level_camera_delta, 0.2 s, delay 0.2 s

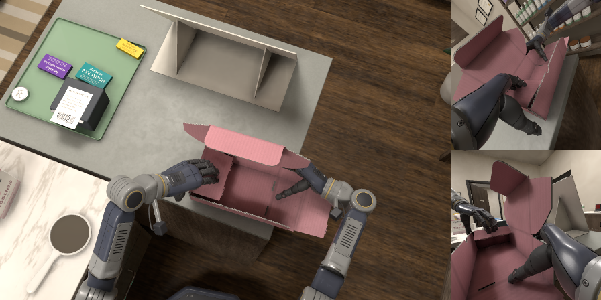R 141 1168 340, -86 51 2, -29 -53 79, 96, tips 20 -10 124, 22 103 125, 4 107 126, -13 107 122, -28 105 102. L -70 1141 302, 22 97 11, -87 24 -43, 96, tips 16 12 123, 22 -100 126, 4 -107 125, -13 -107 122, -28 -104 102. Base. Camera 2096, 0 94 34, 100 0 0

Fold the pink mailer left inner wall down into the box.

R498508501503500500500t478498496i500500500m500500500r500499500l501499501 L488503506500535500500t500500500i499504501m500502501r500499500l500500500 B500500500
